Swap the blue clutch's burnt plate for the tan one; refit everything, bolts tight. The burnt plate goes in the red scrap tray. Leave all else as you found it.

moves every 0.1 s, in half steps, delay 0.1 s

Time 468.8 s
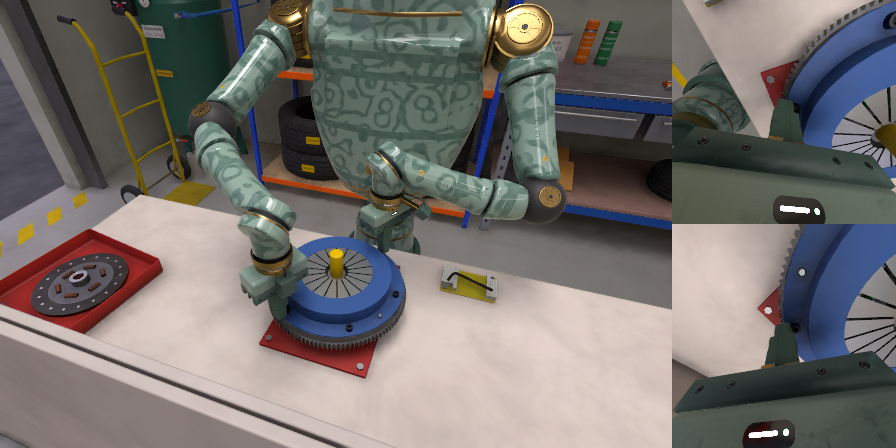C537 R478640368500600499576500565000e444572430 L532641413500600501424501435000e601597398

R516498458 L487498541
R520498471 L480500529
R511498510 L488500488
R490498537 L510498465
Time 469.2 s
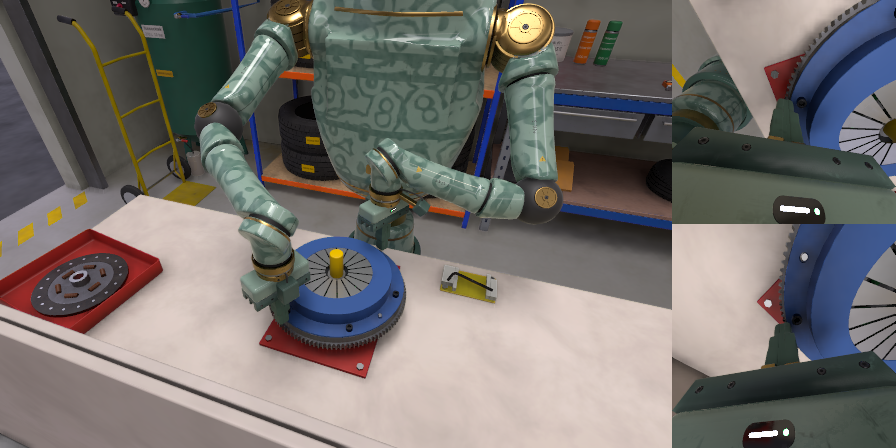C537 R481640365500600500576500565000e448571428 L530641416500600500424500435000e600598399

R477498537 L527498466
R493500499 L512498501e511504506
R514500459 L486500543
R520498471 L481500530
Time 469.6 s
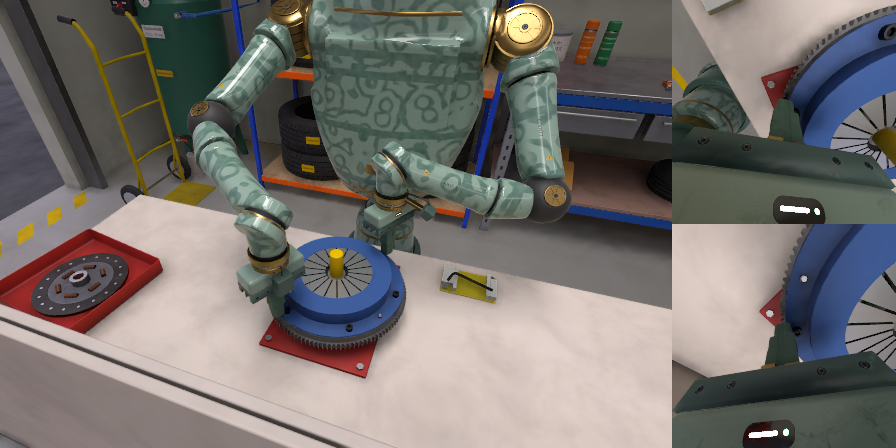C537 R479640366501600500576500565000e443572431 L532641414500600500424500435000e603597398

R512498512 L490500487
R488500538 L510498463
R477500537 L525498467
R493500499 L510498502
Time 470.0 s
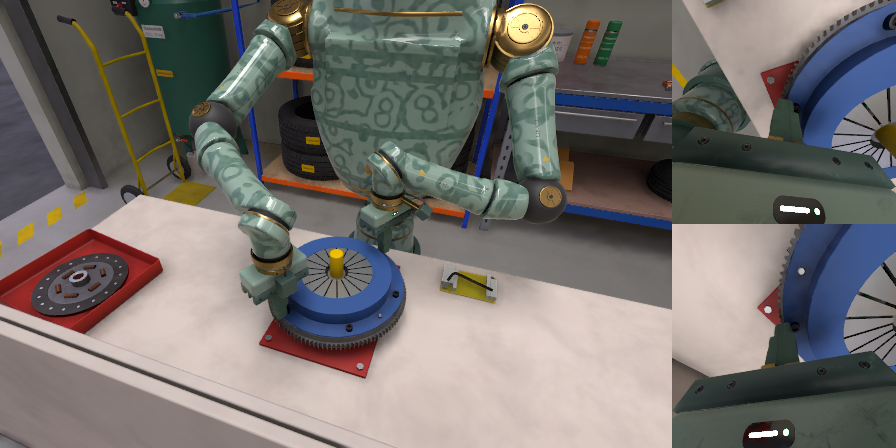C537 R478640368500600499576500565000e444572430 L532641412500600501424501435000e601597399

R514500459 L486498543
R520498471 L480500529
R515498509 L487500490e488504503
R506500519 L494498483
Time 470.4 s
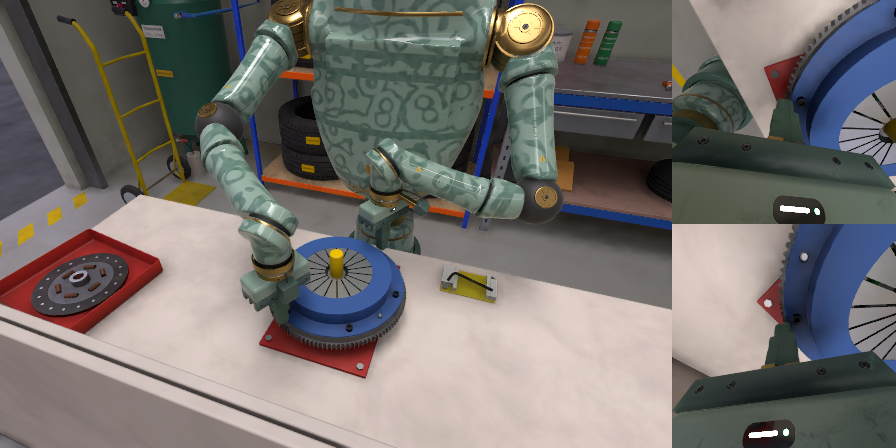C537 R481640365500600500576499565000e448571428 L530641416500600500424500435000e600598399

hold
R504500509
hold
L498498495
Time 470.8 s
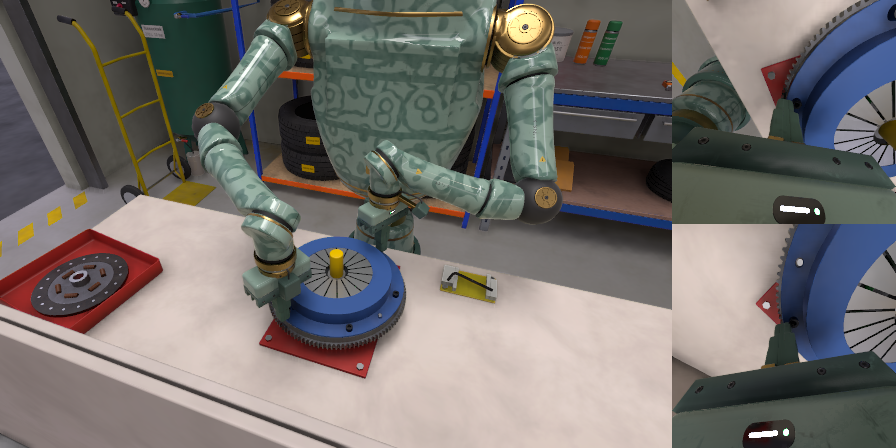C537 R481640365500600499576501565000e446572429 L530641415500600501424501435000e600598399

R500500511 L500498491
R487500525e477494512 L514498476
R477500537 L525498467
R490500502 L510498502
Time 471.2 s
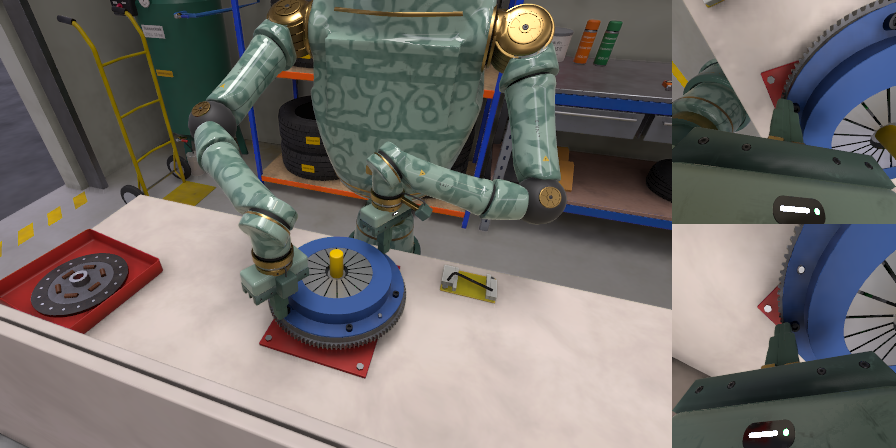C537 R479640368500600499576501565000e444571430 L532641413500600502424501435000e601598399

R513502459503498501500 L489500540
R522498471 L482500528
R514498511 L490500487
R488498538 L509498465
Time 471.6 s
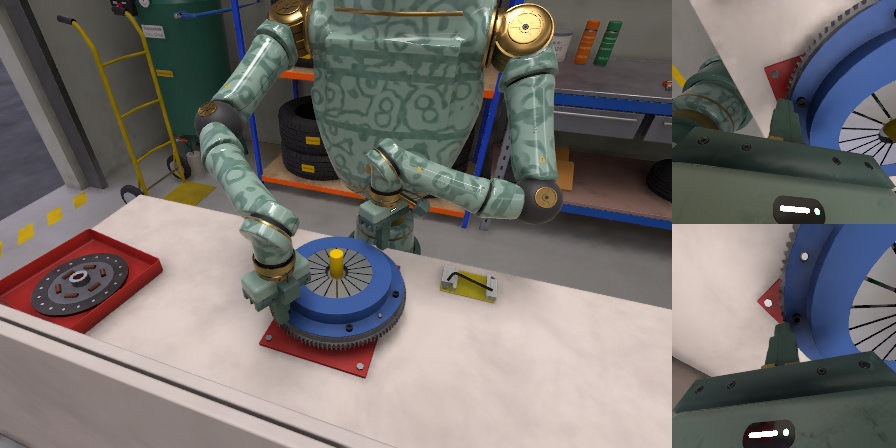C537 R481640364500600500576500566000e448571428 L530641416500600500424500435000e600598399

R472500541 L528498464
R471502524 L531498477e536498502
R479494496502500499500 L526492504
R490456487 L517456514500498500500
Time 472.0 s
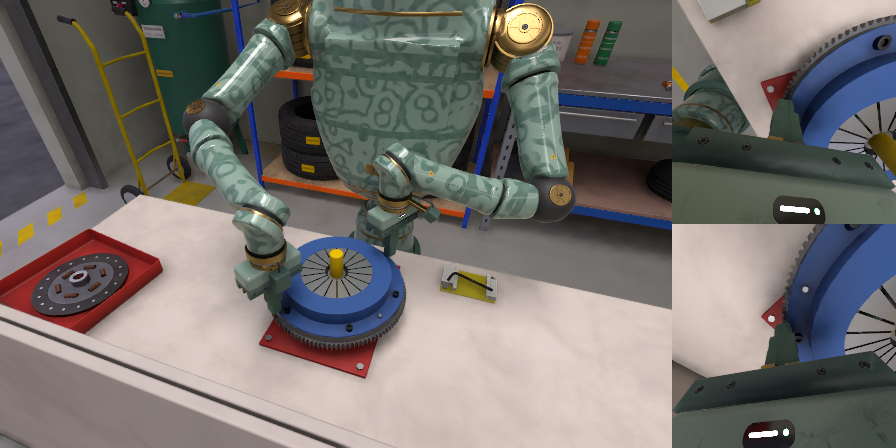C537 R476640370500600500576500565000e441571432 L535640411500600500424500435000e605597398

R503420497500506496530 L517422503500498500526
R523414512495524480500 L552438483500494500500e544454465
R542426525491540465500 L593478472500490500500e600474503
R556434532492550458500 L614514466502490499500e631488538
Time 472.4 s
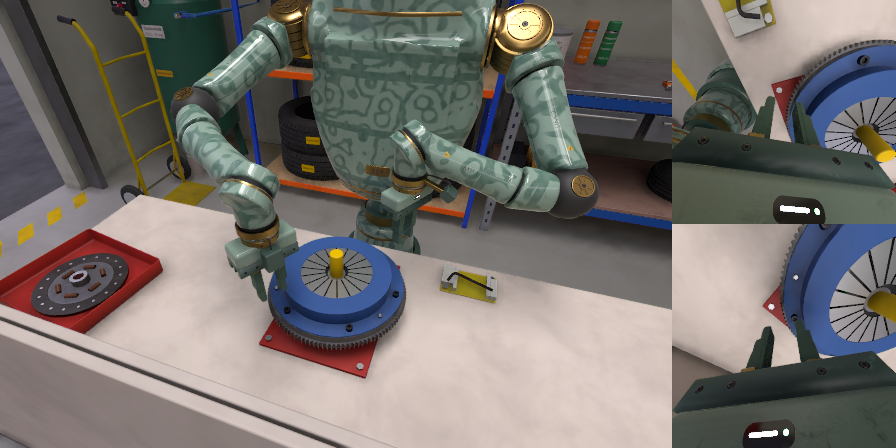C537 R478625370509600497582494557030e436566432 L543629410499600500426499433026e610590392

R559436533495552454500 L616534466501490497500e633486557
R557438534500550450500 L611544464499490498500
R554438533503548448500 L609546464500490500500
R557438534507546447500 L609546464500488500500
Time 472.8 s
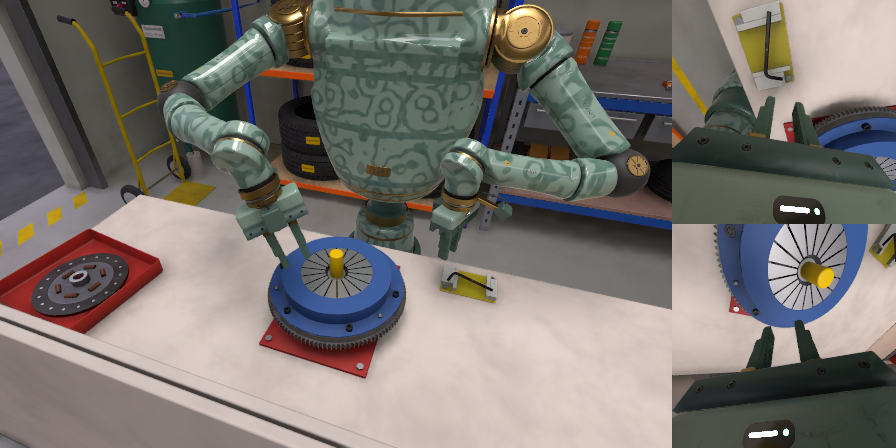C537 R489612377538591486591466524030e426565442 L567637403500600500431500427026e637586403

R557436534510546445500 L605542466500490500500
R554436533515542445500 L585534471497492499500
R549438531516536447500 L559524480497494499500
R540450526514528457500 L531512491
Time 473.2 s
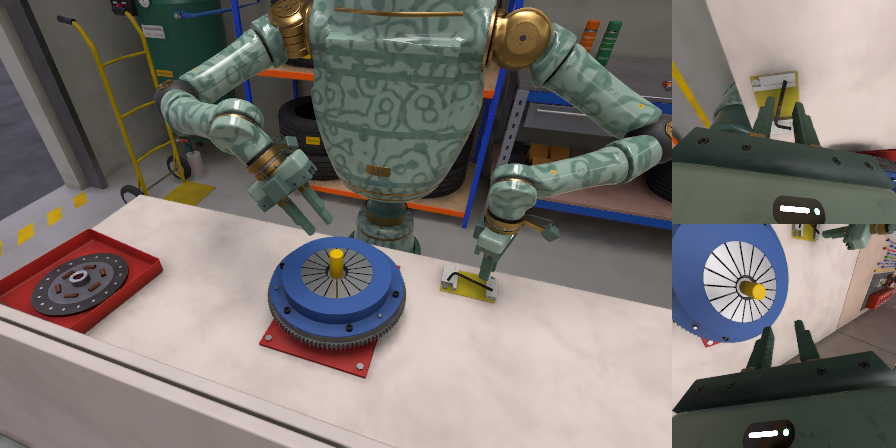C537 R501598384564573478574433492030e420568452 L587645396500600500436500423026e655574413

R528466518509520467500
R515482509505510482500
R506494504
hold
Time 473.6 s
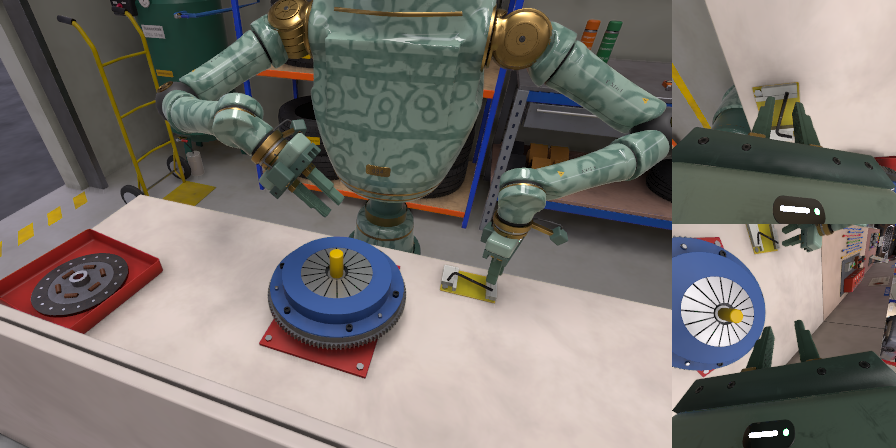C537 R506592388574562474558422479030e418570457 L590646395500600500437500422026e657571414

hold
L490510507
L480522513
L476532515
L478536514
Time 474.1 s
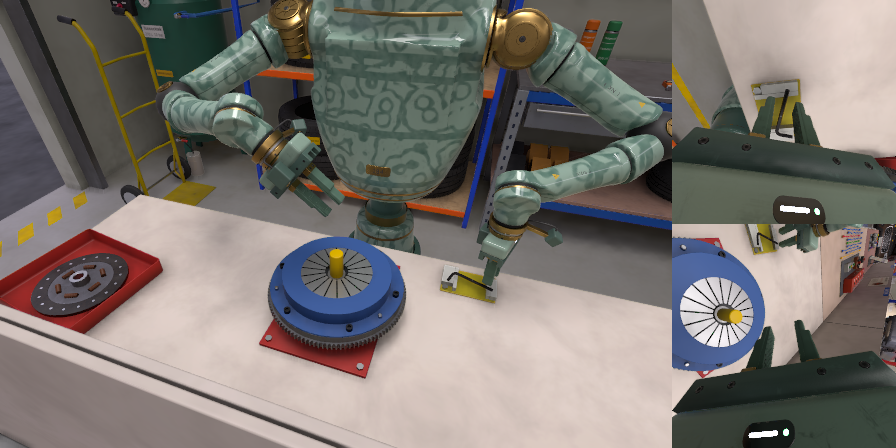C537 R506592388574562474558421479030e418570457 L588648397500600500437500422026e656574414

L486534508
L494526505501502502500
L499516503
L501506502500500500500
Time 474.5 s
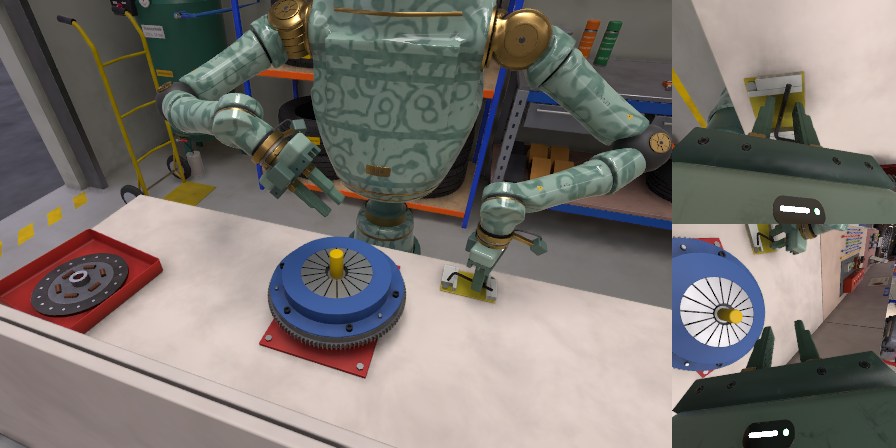C537 R506592388574562474558421479030e418570457 L584656399500600500437500423026e652580415

hold
L500498500500500500474
hold
hold
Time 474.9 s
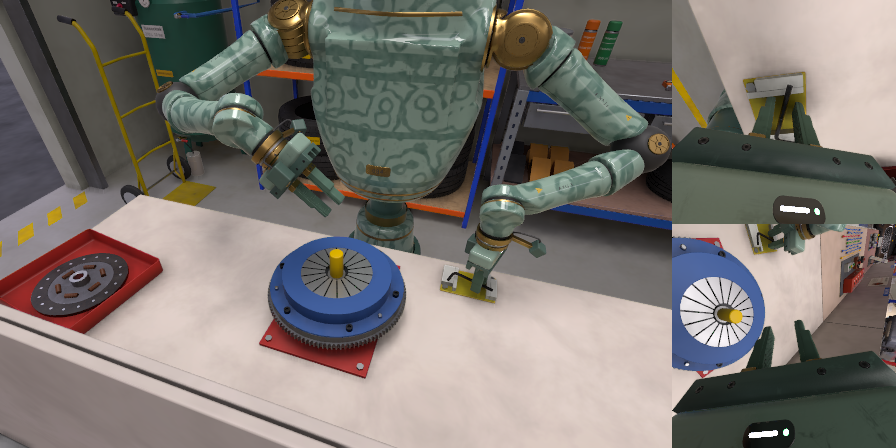C537 R506592388574562474558421479030e418570457 L584656399500600500437500423012e652580415

hold
L500496500
L498478501
L491454500501498502500
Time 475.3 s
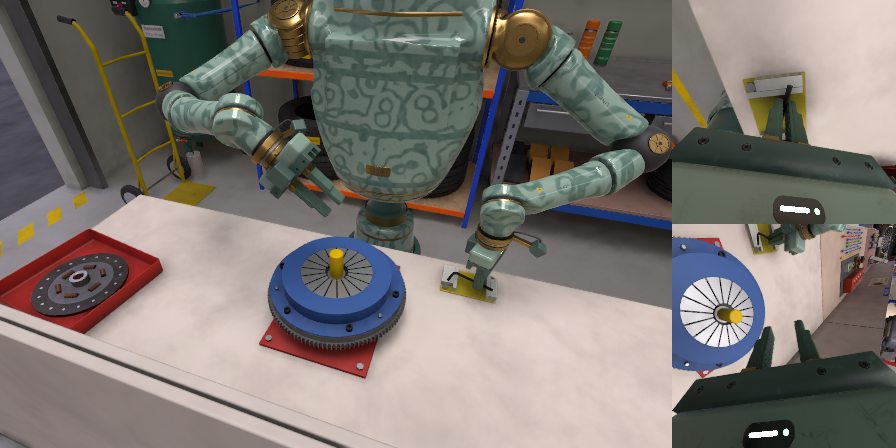C537 R506592388574562474558421479030e418570457 L584656399500600500437500423006e652580415

L467434495503494507500
L440424489507492515500
L418426484510488522500
L407434482511486526500
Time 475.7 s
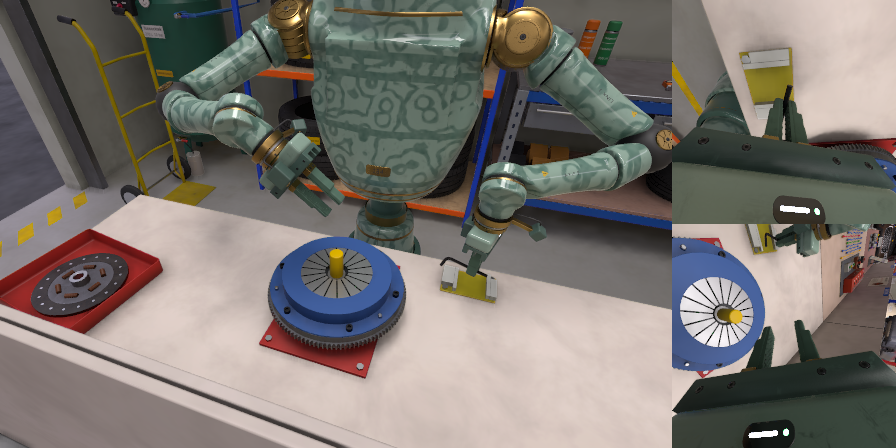C537 R506592388574562474558421479030e418570457 L576641397492600503440498420006e651578411

L400438481512486527500
L400438481512486527500
L399438479514486527500
L400436481514486527500e442520469
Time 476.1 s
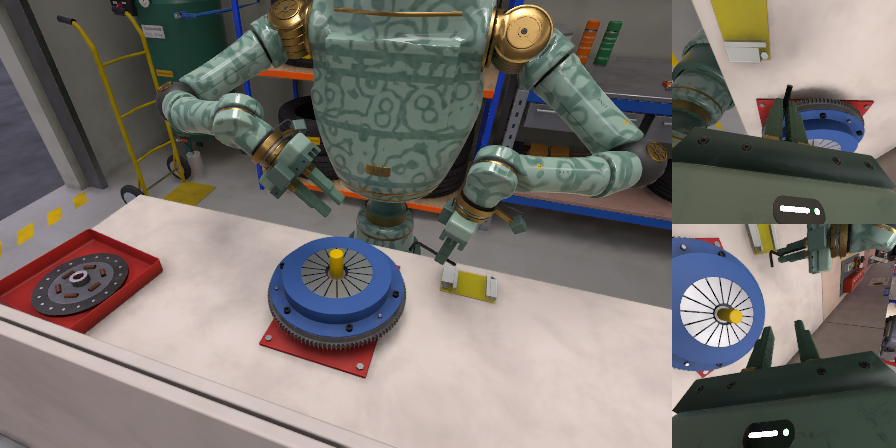C537 R506592388574562474558421479030e418570457 L555628392473596510450495413006e642581403

L400436481516486526500e439520472
L401436480516486526500
L403438480516486526500
L409442482515488524500
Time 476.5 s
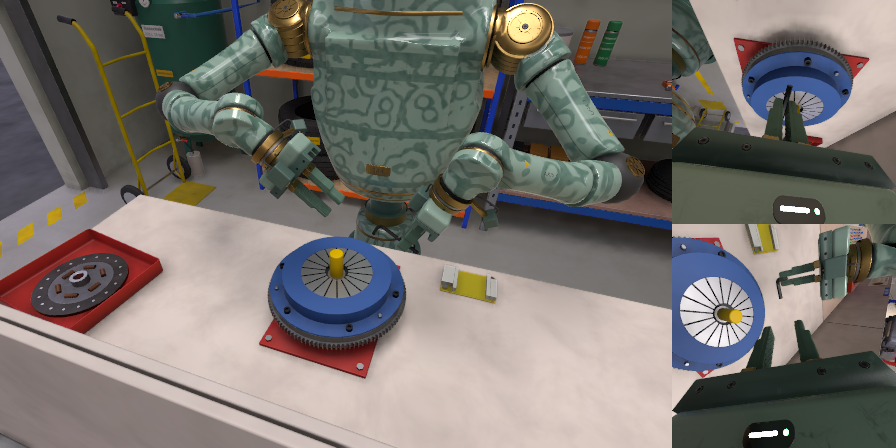C537 R506592388574562474558421479030e418570457 L533615388454587517460497408006e629584396

L426452487513490520500
L449466490508492514500
L476482495503496507500
L493494499
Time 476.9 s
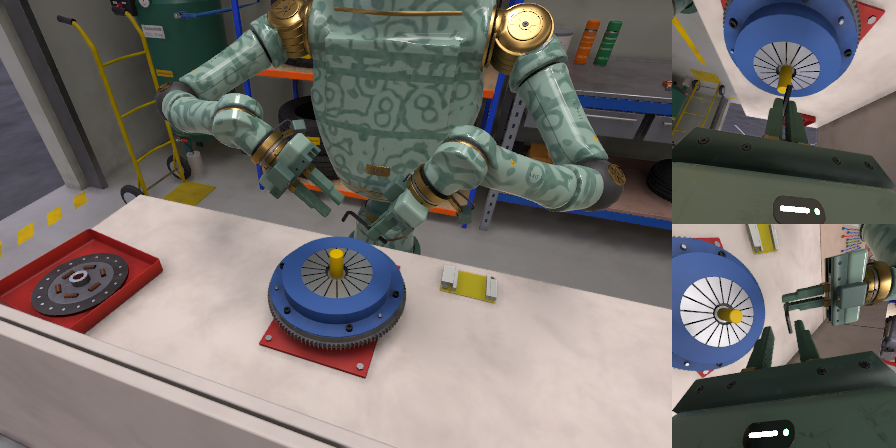C537 R506592388574562474558421479030e418570457 L520606385443579521466500406006e618585391

hold
hold
R517504494501502497500
R535512489
R544522487
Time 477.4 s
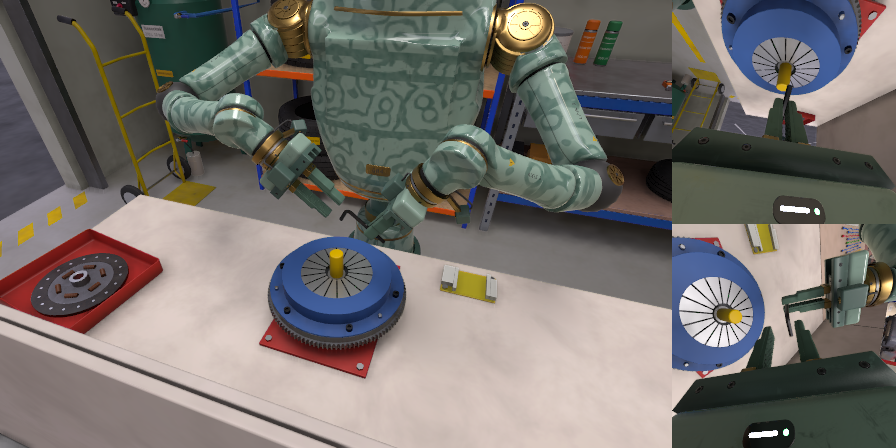C537 R507592387574561473558421479030e419570456 L519605385442579521466500406006e617586391

R544530485
R540530487
R533524490
R517514494
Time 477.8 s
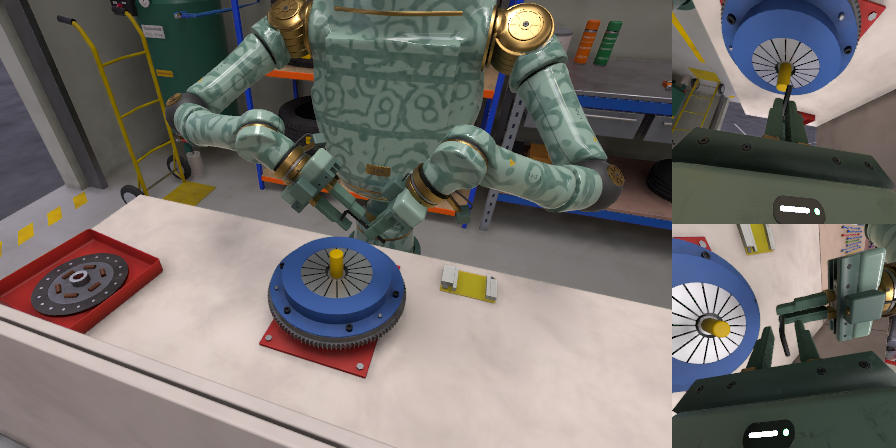C537 R516598384575561474557421478030e425575451 L519606384442579521466500406006e617586391

R505504498500502500470 L501500502501500502500
hold
hold
R501498502 L500498500
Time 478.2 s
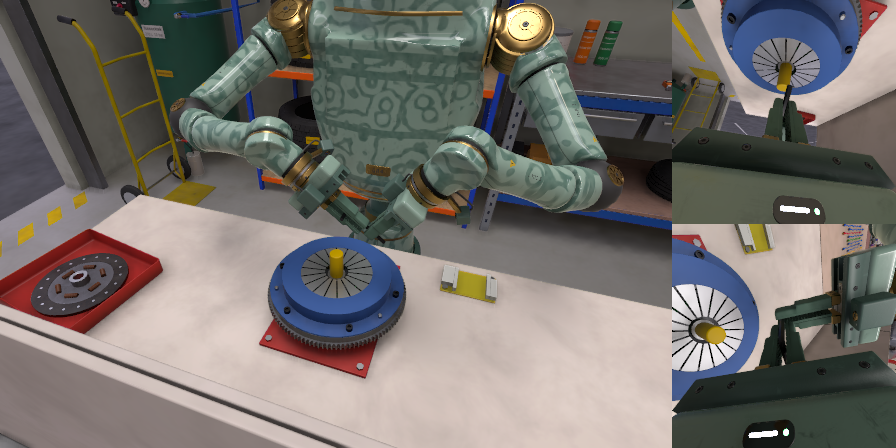C537 R518600383574561473557421478005e427576450 L519606385442578521466500406006e617586392

L500498500500500500524
hold
hold
hold
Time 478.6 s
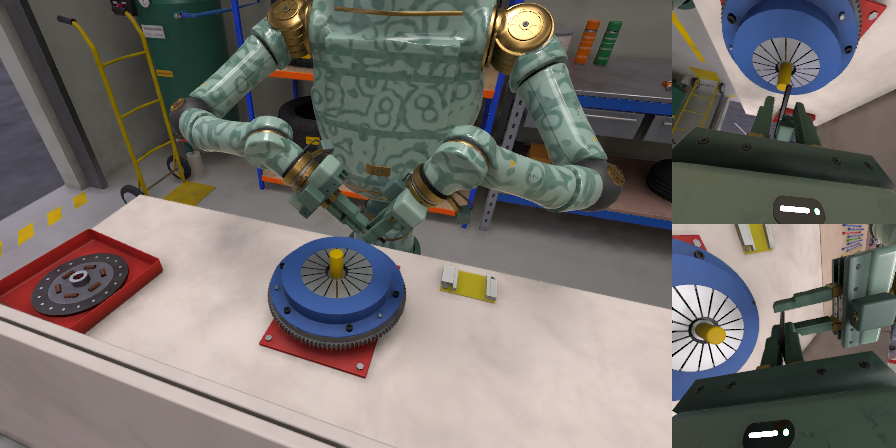C537 R518600383574561473557421478005e426576450 L519605385442579521466500406030e617586391

L503496501
L515480495
L535464489499498498500
L569466482501492488500e549460491
R500500500498498501500 L598478480501488478500e568450496
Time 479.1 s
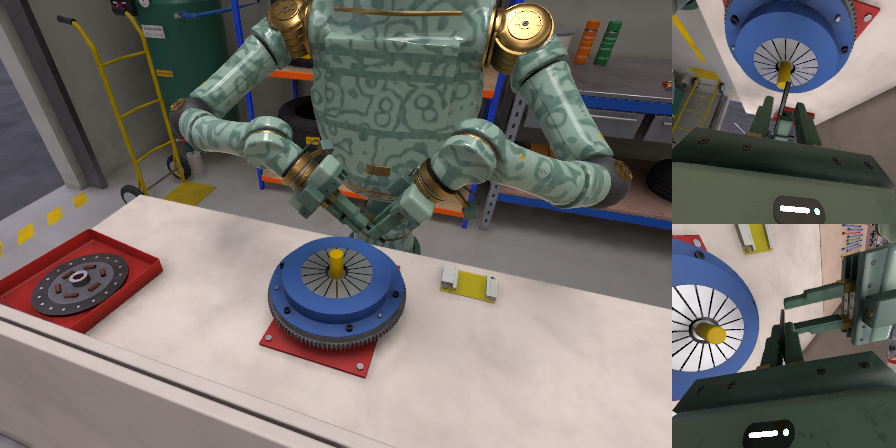C537 R518600383574561473557421478005e426576450 L523602383442579520467500406030e620583390

R493506499493490510500 L617498478502482471500e579444506
R485510496486482522500 L626516479502478464500e582444516
R476518491479470536500 L628524478501476462500e578446522
R468524488474460545500 L629526480498474461500e574448528
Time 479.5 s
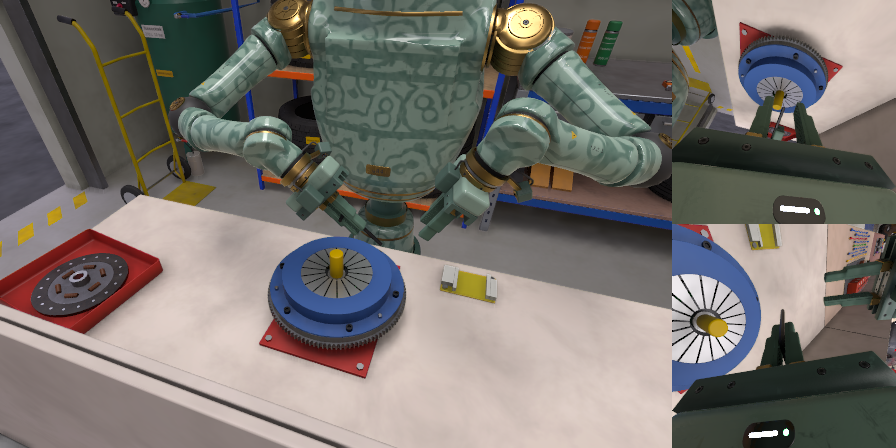C537 R517601383572565474564424486005e427575449 L546601379456589515480507402030e636572392

R464524488475454546500 L631526479496474462500e567450533
R462524488476450548500 L631524479494474463500
R464524488480446548500 L629522480493472466500
R461524487482444548500 L623522480492474467500
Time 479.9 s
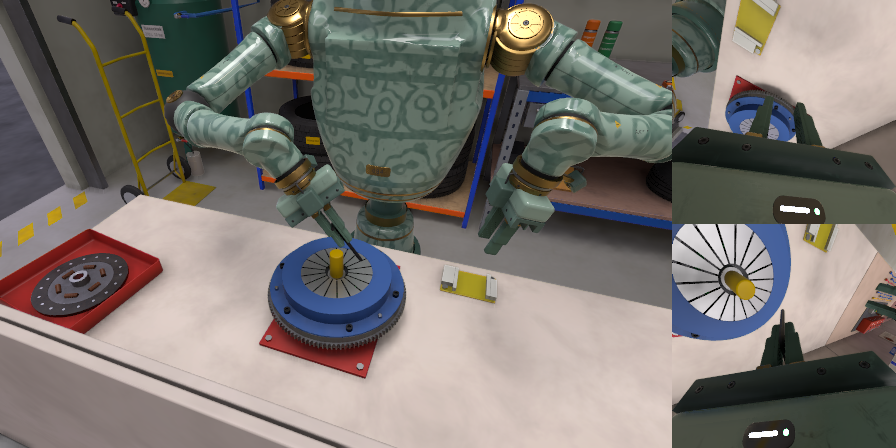C537 R510607380555581481583450524005e428569442 L573606375479598507500507400030e651561399

R461524487485442544500 L600518484494480472500
R461524487488442542500 L570512491495484480500
R459524487495440542500 L537504494497492488500
R462522488498438540500 L513500499
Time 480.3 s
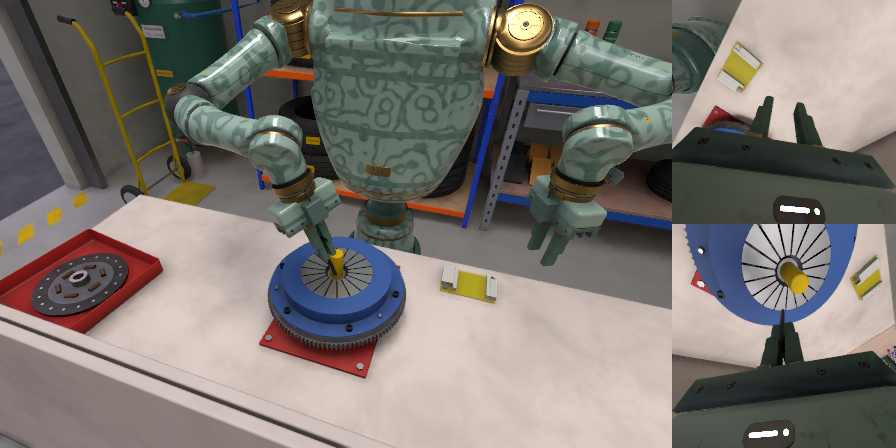C537 R501612377533594489575482564005e432564435 L594610371498600501517501401030e659553406

R462520488501438537500
R465518490502440534500 L501500502
R470514492503452527500
R478510495505466520500
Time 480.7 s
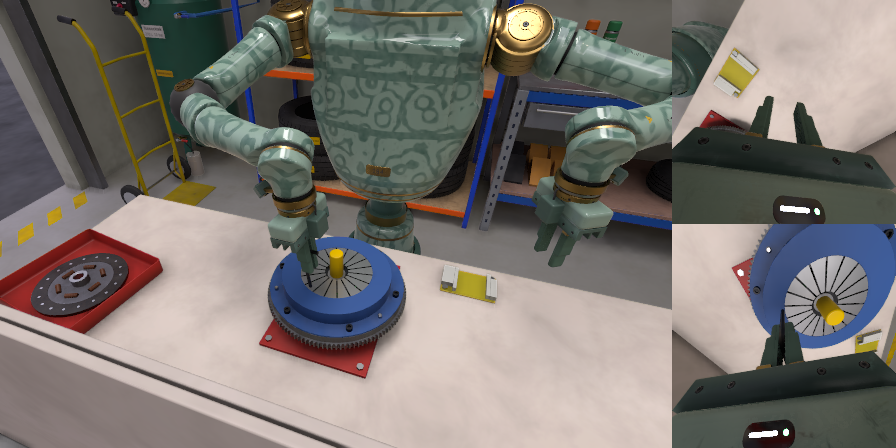C537 R493617374509600498541498591005e439561429 L596610371500600500518500402030e659553407

R490504498502482510500
hold
hold
R482502493488500503500
